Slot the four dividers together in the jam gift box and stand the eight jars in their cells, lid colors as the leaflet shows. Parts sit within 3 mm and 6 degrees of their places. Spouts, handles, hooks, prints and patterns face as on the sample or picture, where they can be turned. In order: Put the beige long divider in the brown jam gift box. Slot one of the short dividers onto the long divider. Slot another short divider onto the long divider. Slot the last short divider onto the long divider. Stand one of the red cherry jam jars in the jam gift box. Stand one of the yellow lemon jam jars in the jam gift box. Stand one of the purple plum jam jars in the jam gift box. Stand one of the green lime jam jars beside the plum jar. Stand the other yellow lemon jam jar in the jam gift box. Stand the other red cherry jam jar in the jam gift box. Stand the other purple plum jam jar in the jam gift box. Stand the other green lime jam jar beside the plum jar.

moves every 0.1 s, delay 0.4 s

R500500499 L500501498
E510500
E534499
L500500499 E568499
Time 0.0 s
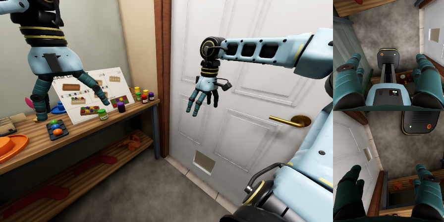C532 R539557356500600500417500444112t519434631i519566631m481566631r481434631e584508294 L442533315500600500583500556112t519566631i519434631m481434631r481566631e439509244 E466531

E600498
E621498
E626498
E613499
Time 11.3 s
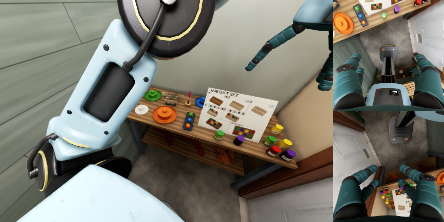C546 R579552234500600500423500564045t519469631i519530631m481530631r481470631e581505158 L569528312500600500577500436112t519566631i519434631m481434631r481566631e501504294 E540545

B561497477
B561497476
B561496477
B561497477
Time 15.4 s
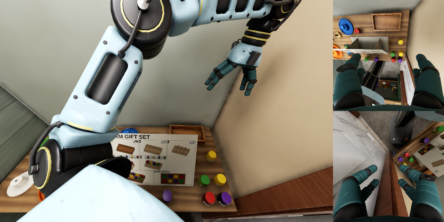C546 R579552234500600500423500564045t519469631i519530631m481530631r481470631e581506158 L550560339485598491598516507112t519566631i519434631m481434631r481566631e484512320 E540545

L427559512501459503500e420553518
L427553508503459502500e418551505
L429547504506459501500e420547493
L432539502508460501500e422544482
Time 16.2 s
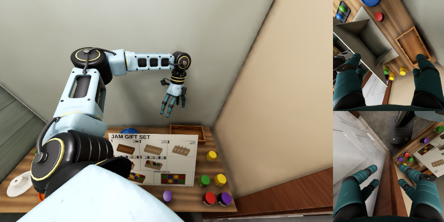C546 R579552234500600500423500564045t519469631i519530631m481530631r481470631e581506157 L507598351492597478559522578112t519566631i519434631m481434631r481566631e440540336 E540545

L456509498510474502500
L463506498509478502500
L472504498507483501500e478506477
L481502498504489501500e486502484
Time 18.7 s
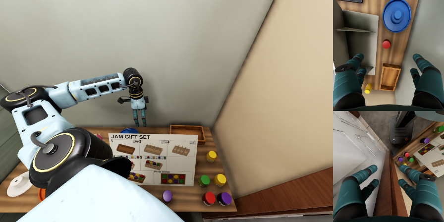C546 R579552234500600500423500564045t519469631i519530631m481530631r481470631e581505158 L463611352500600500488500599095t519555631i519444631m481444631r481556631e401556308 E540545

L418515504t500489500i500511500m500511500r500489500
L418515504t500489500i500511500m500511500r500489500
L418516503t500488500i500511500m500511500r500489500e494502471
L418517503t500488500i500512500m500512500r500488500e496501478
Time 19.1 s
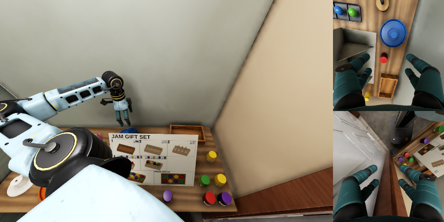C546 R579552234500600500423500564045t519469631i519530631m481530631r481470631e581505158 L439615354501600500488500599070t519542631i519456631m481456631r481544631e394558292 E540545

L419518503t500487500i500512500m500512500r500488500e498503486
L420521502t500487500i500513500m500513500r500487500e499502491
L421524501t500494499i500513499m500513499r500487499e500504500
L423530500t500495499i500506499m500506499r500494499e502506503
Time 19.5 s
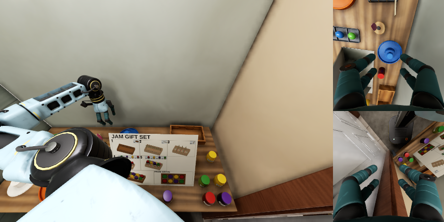C546 R579552234500600500423500564045t519469631i519530631m481530631r481470631e582506158 L412620355501600500488500599044t519528631i519468632m481468632r481532632e392559282 E540545

L425535498i500506500m500506500r500494500e503510510
L430540497t500493498i500508497m500508497r500492497
L436543496t500499500i500503500m500503500r500497500
L448541496t500493498i500511496m500511496r500489496
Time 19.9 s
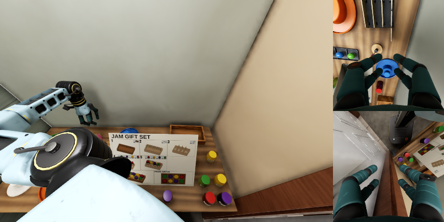C546 R579552234500600500423500564045t519469631i519530631m481530631r481470631e582505158 L386627355501600499488501599019t519517631i519482631m481482631r481518631e392560281 E540545

L460538497t500502501i500499501m500499501r500501501
L474531498i500498501m500498501r500502501
L486524500i500495502m500495502r500505502
L494516501t500502501
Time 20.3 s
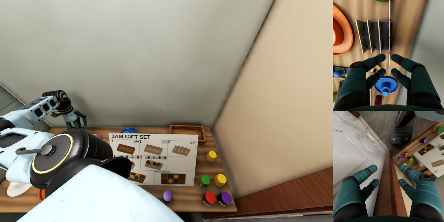C546 R579552234500600500423500564045t519469631i519530631m481530631r481470631e582506158 L367639354502600499488501599011t519513630i519487630m481486630r481514630e393564285 E540545

L498510501
hold
hold
hold
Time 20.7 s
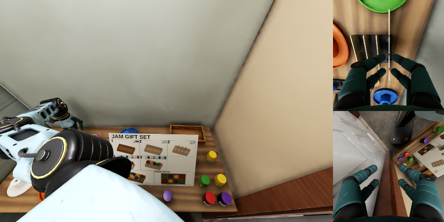C546 R579552234500600500423500564045t519469631i519530631m481530631r481470631e582506158 L358650353501600500488500599013t519515631i519486631m481486631r481514631e396569293 E540545

hold
hold
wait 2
L501509500500499500500
L501517500
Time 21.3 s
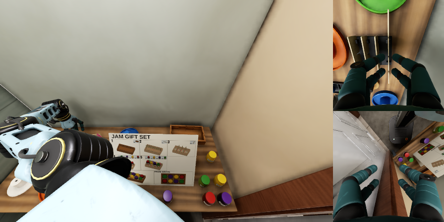C546 R579552234500600500423500564045t519469631i519530631m481530631r481470631e582505158 L358651354500600500488500599014t519515631i519485631m481485631r481515631e396569293 E540545

L501523500
L500525501500499500500e510519510
L500523501e511520509
L501522500t500495500i500505500m500505500r500495500e511519508
L501520500e511516510
L501518499t500495500e510514509
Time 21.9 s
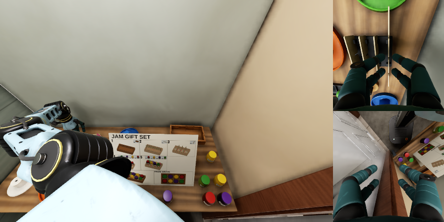C546 R579552234500600500423500564045t519469631i519530631m481530631r481470631e582506158 L358656354500600500487500599014t519515631i519485631m481485631r481515631e398573296 E540545

L500513500t500495500i500505500m500505500r500495500
Lt500495500i500505500m500505500r500495500
Lt500495500i500505500m500505500
Lt500498499i500501499m500501499r500499499
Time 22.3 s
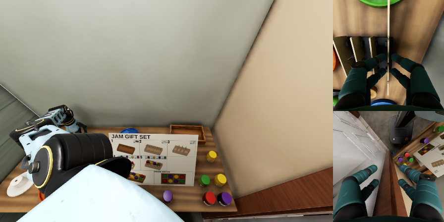C546 R579552234500600500423500564045t519469631i519530631m481530631r481470631e582505158 L358663354500600500486500599006t519511631i519489631m481489631r481511631e402579299 E540545

Lt500494497i500509496m500508496r500492496
Lt500490494i500516491m500516491r500485492
Lt500487493i500520489m500519489r500482490
Lt500488494i500519490m500519490
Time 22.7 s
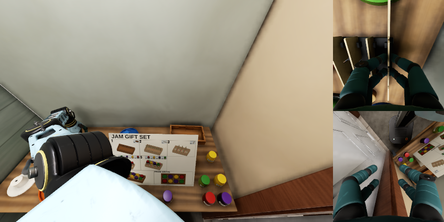C546 R579552234500600500423500564045t519469631i519530631m481530631r481470631e581505158 L358665354500600500486500599000t519508632i519492632m481492632r481508631e403580301 E540545

L501494499m500518491r500483491
L501481499e488492484
L501466499e483485476
L501451500e481479473
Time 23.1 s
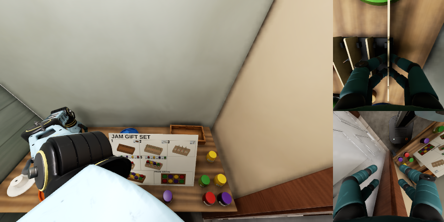C546 R579552234500600500423500564045t519469631i519530631m481530631r481470631e582505158 L358665354500600500486500599000t519506630i519493631m481493630r481507630e403580301 E540545

L508445501e481473473
L522445504
L541457507500501500500
L559472510500502500500
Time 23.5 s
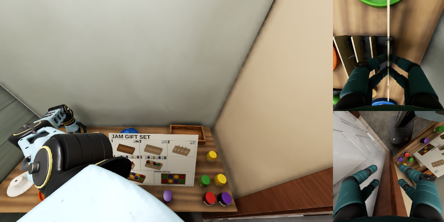C546 R579552234500600500423500564045t519469631i519530631m481530631r481470631e582505158 L358656354500600500486500599000t519506630i519493631m481493630r481507630e399576294 E540545

L571487512500502499500
L578495513500502499500e499498497
L580499513500502499500e501501504
L581501513500503499500e503502510
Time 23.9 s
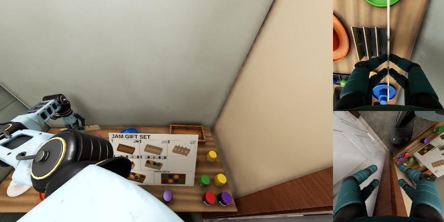C546 R579552234500600500423500564045t519469631i519530631m481530631r481470631e582505158 L368641356499600500487500599000t519506630i519493631m481493630r481507630e394568286 E540545

L582501511e504500516
L582501510500502498500e505498521
L582501508500502498500e507497525
L582501506500503499500e509495530
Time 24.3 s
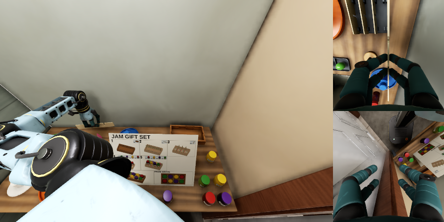C546 R579552234500600500423500564045t519469631i519530631m481530631r481470631e581505158 L393640360499600500490500599000t519506630i519493631m481493630r481507630e394568286 E540545

L583500503e512491535
L582500501500502499500e516482542
L582500499500502499500e520475546
L582501497
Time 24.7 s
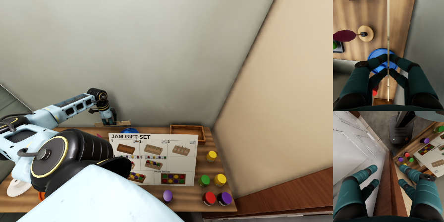C546 R579552234500600500423500564045t519469631i519530631m481530631r481470631e581505158 L420640364499600501492499600000t519506630i519493631m481493630r481507630e396567294 E540545

L583502496499503499500
L583502495
L583501495500503498500
L582501495
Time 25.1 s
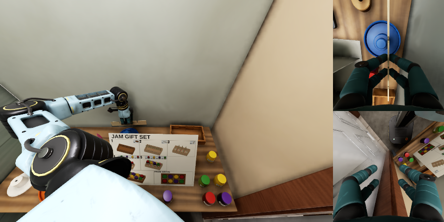C546 R579552234500600500423500564045t519469631i519530631m481530631r481470631e581505158 L446640364499600501495499600000t519506630i519493631m481493630r481507630e401560308 E540545

L582501495500502499500
L582501495500502499500
L583500496500502499500
L582500496500502499500
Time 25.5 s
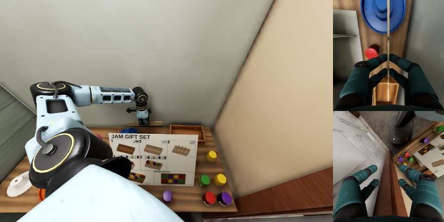C546 R579552234500600500423500564045t519469631i519530631m481530631r481470631e581505158 L473640363499600501498499600000t519506630i519493631m481493630r481507630e415555323 E540545

L582500496500502499500
L582500496500502499500
L579503496500502499500
L572507496501502499500
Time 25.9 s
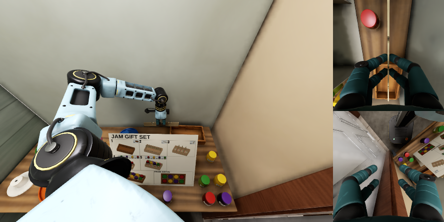C546 R579552234500600500423500564045t519469631i519530631m481530631r481470631e581505158 L499640362499600500500500600000t519506630i519493631m481493630r481507630e435553336 E540545

L559515496501502499500
L543523497
L527526498
L514525499
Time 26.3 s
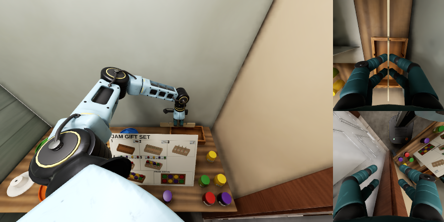C546 R579552234500600500423500564045t519469631i519530631m481530631r481470631e581505158 L524641362499600500502500600000t519506630i519493631m481493630r481507630e458555340 E540545

L506519500
L501512500
L500507500
hold
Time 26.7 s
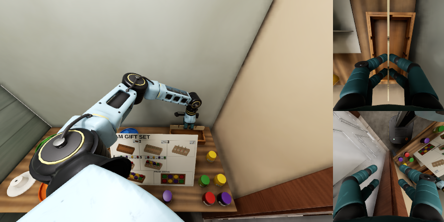C546 R579552234500600500423500564045t519469631i519530631m481530631r481470631e581505158 L536648361499600500503500600000t519506630i519493631m481493630r481507630e471561338 E540545

hold
hold
hold
hold
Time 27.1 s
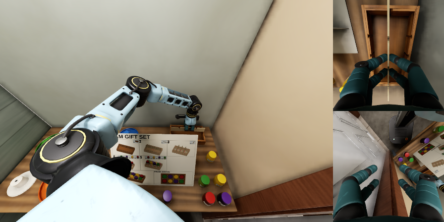C546 R579552234500600500423500564045t519469631i519530631m481530631r481470631e581505158 L537651361500600500503500600000t519506630i519493631m481493630r481507630e472562338 E540545

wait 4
L499500500
hold
hold
L499504500499501500500
L499508501
L499511502
L500512502500501500500
L500514501
L500514500
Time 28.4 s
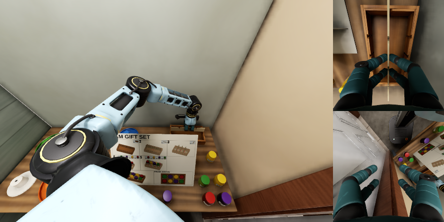C546 R579552234500600500423500564045t519469631i519530631m481530631r481470631e581505158 L536652361500600500504500600000t519506630i519493631m481493630r481507630e472563338 E540545

L499517499
L499520499t500489495i500519489m500518490r500484492
L499522499
L500523500500500499500
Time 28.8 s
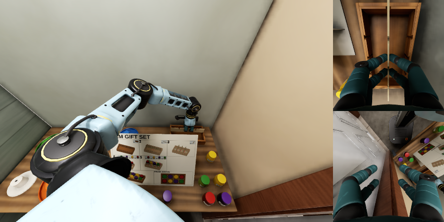C546 R579552234500600500423500564045t519469631i519530631m481530631r481470631e581505158 L537656362500600499505501600000t519506630i519493631m481493630r481507630e474565337 E540545

L499520500
L499516499
L500510499
hold
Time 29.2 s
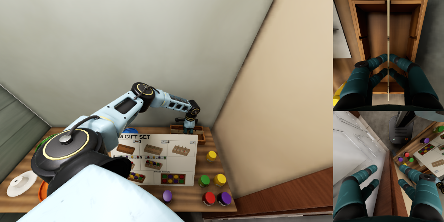C546 R579552234500600500423500564045t519469631i519530631m481530631r481470631e581505158 L537662362500600499505501600000t519506631i519493630m481493630r481507630e476569336 E540545

hold
hold
hold
L499501500t500494498i500510496m500509496r500491496
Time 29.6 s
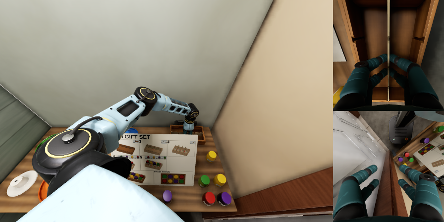C546 R579552234500600500423500564045t519469631i519530631m481530631r481470631e581505158 L537667362500600499505501600000t519506631i519493630m481493630r481507630e477572335 E540545

L499499500t499500500i500500501m500499500r500499500
L499494500t500502500i500498500m500498500r500502500
L499487500t500504500i500496500m500496500r500504500
L499477500t500507500i500494499m500494500r500507500
L498467499t500507500i500493499m500494500
L491456499t500504500i500496500m500496500
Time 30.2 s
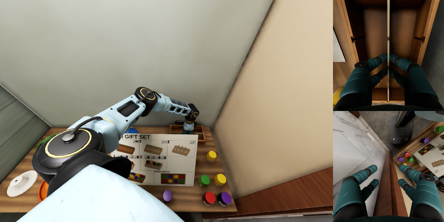C546 R579552234500600500423500564045t519469631i519530631m481530631r481470631e581505158 L537666362500600499505501600001t518508631i519491631m481491631r481508631e477572335 E540545

L481450498
L462453496500499500500e452465510
L444461495499498501500
L429471493499498501500
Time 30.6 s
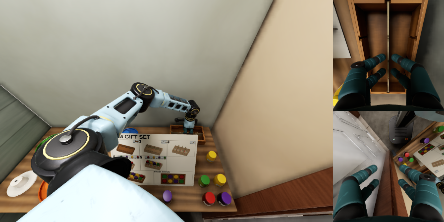C546 R579552234500600500423500564045t519469631i519530631m481530631r481470631e581505158 L536657362501600500505500600014t518515631i519485630m481486631r481514631e473566337 E540545

L422478493499498501500
L420482492499498500500
L419484492499498500500
L419484492499498501500
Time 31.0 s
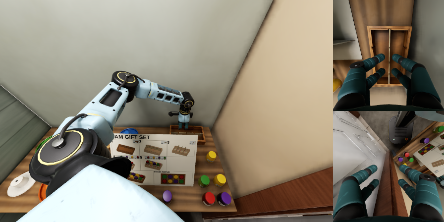C546 R579553234500600500423500564045t519469631i519530631m481530631r481470631e581506158 L521643361500600500503500600014t518515631i519485631m481485631r481515631e455556340 E540545

L418484492499497501500
L418484491
L419484492499497501500e436513444
L419484492e443518439
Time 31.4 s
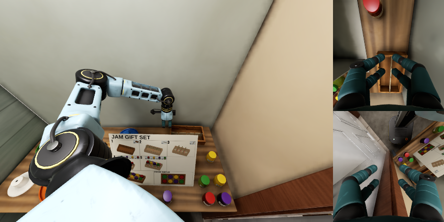C546 R579553234500600500423500564045t519469631i519530631m481530631r481470631e581506158 L495637359501600500501500600014t518515631i519485631m481485631r481515631e429554333 E540545

L419484492500498501500e452518437
L419485492500498501500e460515436
L418485492e469513438
L417485492499497501500e476509441
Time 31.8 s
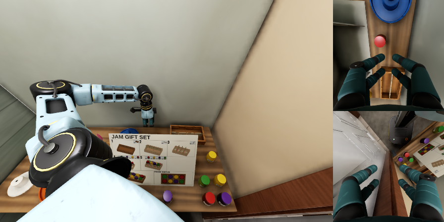C546 R579552234500600500423500564045t519469631i519530631m481530631r481470631e582505158 L472632357501600500499500600014t518515631i519485631m481485631r481515631e412555321 E540545

L417484492e482507445
L417485492499497502500e487505450
L418486492500498502500e491503456
L417490492500497502500e494501462
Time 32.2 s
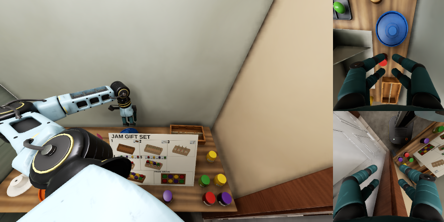C546 R579552234500600500423500564045t519469631i519530631m481530631r481470631e581505158 L443625354501600500496500600014t518515631i519485631m481485631r481515631e395561295 E540545

L417496492e496499469
L417504491500497501500e498500477
L418514491e499501484
L421525491500497501500e500503491
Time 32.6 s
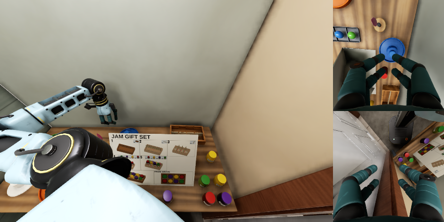C546 R579552234500600500423500564045t519469631i519530631m481530631r481470631e581505158 L416620352501600500493500600014t518515631i519485631m481485631r481515631e392563280 E540545

L425535491e501507498
L430543491500497501500e502509504
L434549491e503512511
L443550491500498502500e504514515
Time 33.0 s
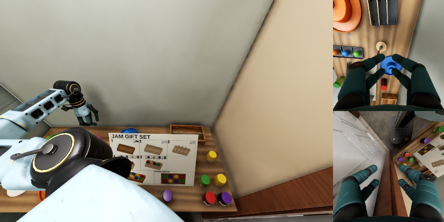C546 R579552234500600500423500564045t519469631i519530631m481530631r481470631e581505158 L390623349501600500490500600014t518515631i519485631m481485631r481515631e391563274 E540545

L454549493e506517517
L467545494
L478541496501499502500
L487534497
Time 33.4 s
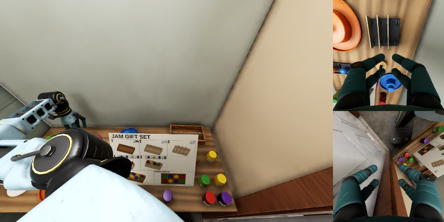C546 R579552234500600500423500564045t519469631i519530631m481530631r481470631e582506158 L369638347502600499488501599014t518515631i519485631m481485631r481515631e392567277 E540545

L493527499
L496518499
L498510500
hold
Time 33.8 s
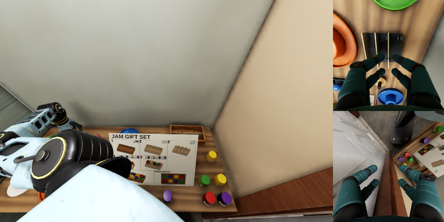C546 R579552234500600500423500564045t519469631i519530631m481530631r481470631e582506158 L360652345501600500487501599014t518515631i519485631m481485631r481515631e394573282 E540545

L500502500
hold
hold
hold
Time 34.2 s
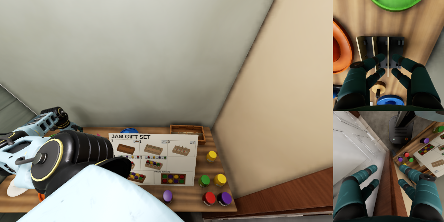C546 R579552234500600500423500564045t519469631i519530631m481530631r481470631e582506158 L359657345500600500487500599014t518515631i519485631m481485631r481515631e395574284 E540545

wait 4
L501501499
hold
L501501500
hold
hold
hold
L501506500
L501511500
L501515500
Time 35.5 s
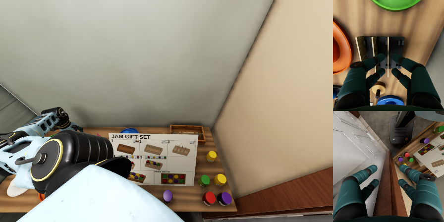C546 R579552234500600500423500564045t519469631i519530631m481530631r481470631e582505158 L359657345500600500487500599014t518515631i519485631m481485631r481515631e395574284 E540545

L501516500t500495500i500504500m500504500r500495500
L501515499
L501514499t500495500i500504500
L500510499t500495500i500504500m500504500r500495500
